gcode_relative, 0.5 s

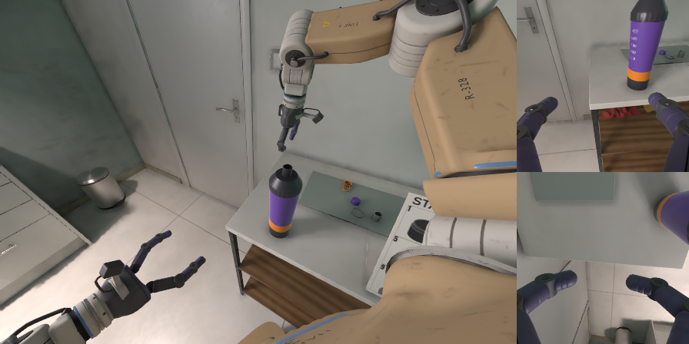R 475 -409 276, 14 -11 -98, -45 88 -16, 50, tips 0 -35 134, 0 31 131. L 363 -2 176, 40 -88 -24, -91 -41 0, 103, tips 0 60 146, 0 -60 147. Base. Head -33 39. Camera 92 -47 575, 65 -42 -63, -54 -84 0

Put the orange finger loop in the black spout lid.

T1 G91 G1 X-19.8 Y-99.1 Z-43.5 A-6.0 B4.9 C27.3 S47.6
T1 M100 (thumb) 0.0 2.0 -1.9
T1 M100 (index) 0.0 1.1 0.2
T2 G91 G1 X0.0 Y-0.4 Z0.0 A0.0 B0.0 C0.0 S103.7
